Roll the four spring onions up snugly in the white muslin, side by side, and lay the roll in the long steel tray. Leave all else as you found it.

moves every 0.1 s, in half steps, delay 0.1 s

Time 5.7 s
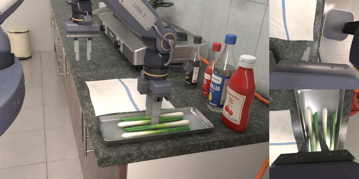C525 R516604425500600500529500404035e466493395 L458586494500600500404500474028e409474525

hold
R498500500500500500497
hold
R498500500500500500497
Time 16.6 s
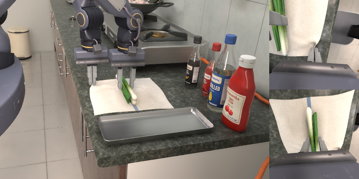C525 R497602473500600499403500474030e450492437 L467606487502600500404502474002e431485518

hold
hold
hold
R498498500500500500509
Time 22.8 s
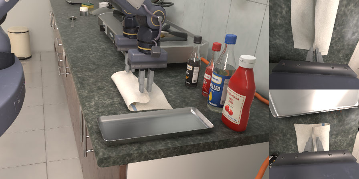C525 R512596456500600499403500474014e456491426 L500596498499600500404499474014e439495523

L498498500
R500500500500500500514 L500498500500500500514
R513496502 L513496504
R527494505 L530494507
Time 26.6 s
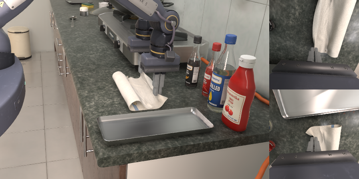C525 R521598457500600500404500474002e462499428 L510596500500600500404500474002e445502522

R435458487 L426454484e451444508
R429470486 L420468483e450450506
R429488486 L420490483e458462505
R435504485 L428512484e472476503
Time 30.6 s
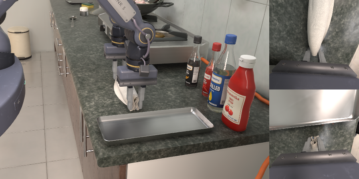C525 R504606445499600500404499474018e456489422 L490605502500600500404500474022e437495527

R498498498500500500490 L498498498500500500490
R498498498500500500490 L498498500500500500490
R498498500500500500492 L500498500500500500491
R498498500500500500495 L498500500500500500494
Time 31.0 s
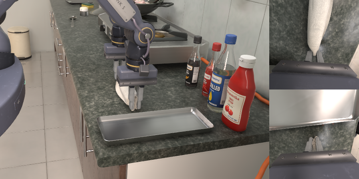C525 R504606445500600499404500474011e456489423 L490605502500600500404500474012e437495527

R500498500500500500495 L498500498500500500493
R500500498500500500490 L498498498500500500493
R498500498500500500490 L498498498500500500495
R498498498500500500495
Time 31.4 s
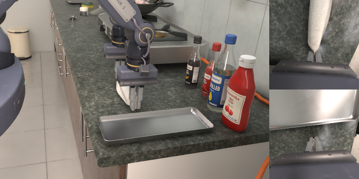C525 R505606445500600499404500474006e456489423 L490605502500600500404499474004e437495527

hold
hold
L500498500500500500490
hold
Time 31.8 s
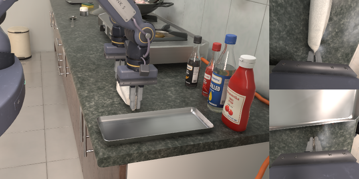C525 R505606445500600499404500474006e456489423 L490605502500600500404499474003e437495527

hold
hold
hold
R507478503500492500500 L489478496502492498500
R515458506500482500500 L480458491502482498500
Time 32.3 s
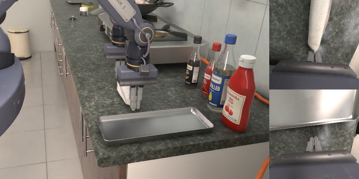C525 R505605445499600499404499473005e456489423 L490605502500600500404499473003e437495527

R525444506502474500500 L475444482500474500500
R533448501502468500500 L473448474498470500500
R541466489502464500500 L478464455498464500500
R549486479502460500500 L479484439498458500500
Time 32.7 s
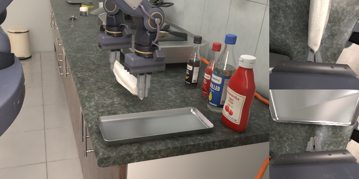C525 R511595446500600500411500454005e456487419 L485595497501600500411500454003e430487524

R554496474502458500500 L483496426498458500500
R553498475502456500500 L487498421496458501500
R549498477502456500500 L486498419496456501500
R545498480504458499500 L488498417494456501500
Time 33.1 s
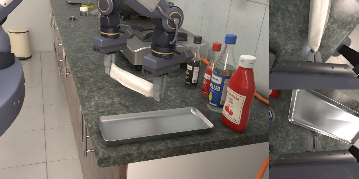C525 R522594441499600501430500429004e462491413 L482594482500600498430499429003e431484515

R544498482504458499500 L491498414494456499500
R542498485504456499500 L495498414494456499500
R540498487506456497500 L499498411492458501500
R535498490506458497500 L501496411492458501500
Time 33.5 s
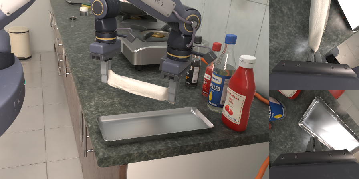C525 R532594437498600504456503410004e468498408 L481594463502600494456496411003e433483504

R533498490506458499500 L503498408492456501500
R529496491506456499500 L507498408490456502500
R525498492506456497500 L513498409490458502500
R523496494508456497500 L514496406490456502500
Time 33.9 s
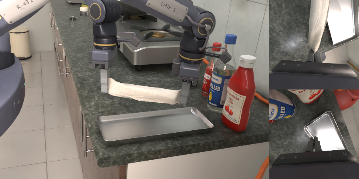C525 R538594435498600507482507402004e472504404 L482594446502599490482490402003e435484492

R519498493508458497500 L516496406488458502500
R515496491508458497500 L521498407487458504500
R509496494508460497500 L522498415489460504500
R507498495506464497500 L521498423490464504500
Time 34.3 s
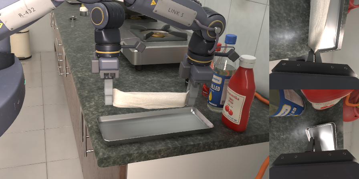C525 R543593433497599512518513402004e475508401 L486593424504598482517482403003e437488479

R502498498504478497500 L512496453494478503500
R500498500
L498498502
hold
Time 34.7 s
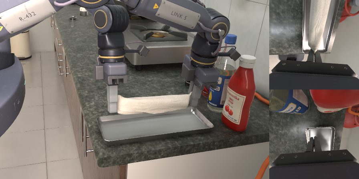C525 R544593432496599514531515406004e476510399 L489593415505598480530479407003e438491471

hold
hold
L496498503
R496498503 L497498505
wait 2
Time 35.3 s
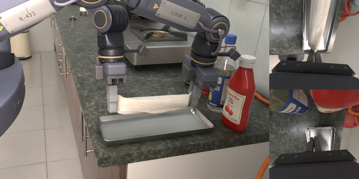C525 R544593433496599514530515406004e476510399 L489593416505598480530479407003e438491472

hold
R496512499 L498512498
R495526497 L495528497
R497532494 L497534494
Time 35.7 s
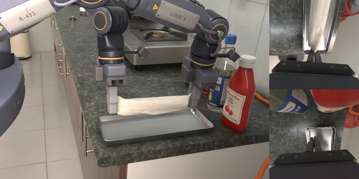C525 R544595432496599514530515406004e476510399 L489595415505598480530479407003e439492471

R501528492 L501528492
R502524487 L500524490
R502520486 L502520487
R500514490 L502514487
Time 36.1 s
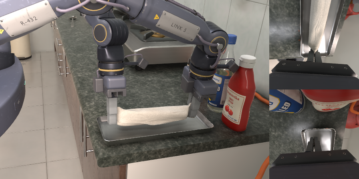C525 R545602430496599514530515406004e478513398 L489602414505598480530480407003e441496469

R501510492500500500520 L500510490500500498521
hold
L498498500
R496496503
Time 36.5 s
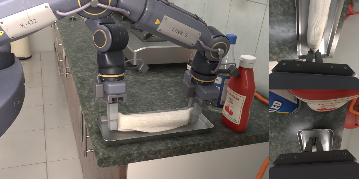C525 R545604428496599514530515406019e478515397 L490604412506598480530479407015e442498466

L498496500
hold
R498498500
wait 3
R498484500500500500512 L498480502500500500512
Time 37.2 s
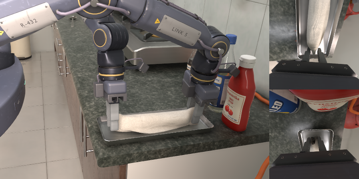C525 R545603429496599514530515406024e478515397 L490603412506598480530479407024e442497467

R498468500 L498460502
R496456503 L496446501
R496452501 L495442507e487476520
R495446497498500498500 L489440530504500501500e483468531
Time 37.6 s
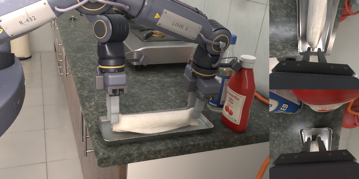C525 R545598428496599514530515406027e477512397 L490597412506598480530479407024e439494468

R492444489496500499500 L483440558509500503500
R487438474493500497500 L476440573511500504500
R485434458491502497500 L473442580513502504500
R483432450489502498500 L472444584515502504500
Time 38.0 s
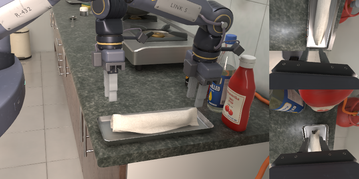C525 R544587426497599512531512406036e474505396 L487584421504599485530484406036e434486476

R482436452489500498500 L472446584513500504500
R482436454489500498500 L474446584513500504500
R483442460489502498500 L475448577513502504500
R486454468491502497500 L479456565511502502500
